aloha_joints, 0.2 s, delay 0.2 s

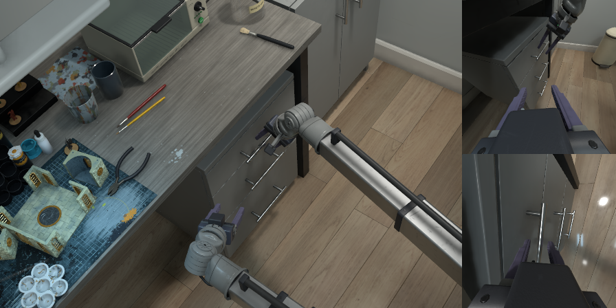R joints -31 197 236 9 -59 73, 857 346 31, 38 38 -85, -60 -60 -53, 36. L joints 44 49 76 53 -69 -75, 610 470 99, 78 -29 -56, -34 -94 0, 52. Torso joints 233. Camera -120 398 1356, 58 3 -81, -11 -99 -12
[0.776, 0.049, 0.076, 0.929, -1.206, -1.307, 0.65, -0.537, 0.197, 0.236, 0.151, -1.024, 1.282, 0.45, 0.233]

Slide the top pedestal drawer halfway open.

[0.776, 0.049, 0.076, 0.930, -1.206, -1.307, 0.65, -0.545, 0.220, 0.238, 0.112, -1.122, 1.307, 0.45, 0.233]
